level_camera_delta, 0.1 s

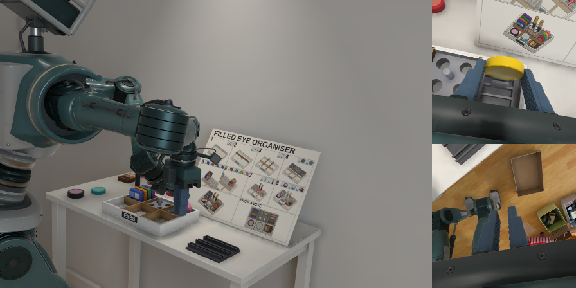R -60 445 1153, 0 100 0, 52 0 -86, 13. L -82 511 1463, 47 64 60, 79 0 -62, 51. Base. Camera 604, 2 23 97, 100 -7 0

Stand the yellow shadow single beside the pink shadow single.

R500500500 L500501500500500500495
